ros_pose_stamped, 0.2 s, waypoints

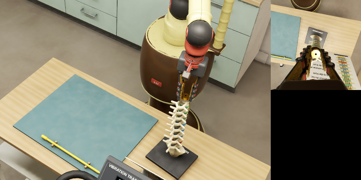R 544 306 381, -1 -1 -100, -25 97 -1, 25. Base. Camera 1500 678 1417, -60 -37 -72, -57 82 5
pose: {position: {x: 0.5444, y: 0.3055, z: 0.3808}, orientation: {x: 0.125, y: -0.992, z: 0.005, w: 0.004}}
gripper: {position: 0.0248}
base: {forward: 0.0000, left: 0.0000, turn_left: 0.000}

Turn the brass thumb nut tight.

pose: {position: {x: 0.5453, y: 0.3052, z: 0.3798}, orientation: {x: -0.075, y: -0.997, z: 0.007, w: 0.002}}
gripper: {position: 0.0139}
base: {forward: 0.0006, left: -0.0005, turn_left: 0.000}
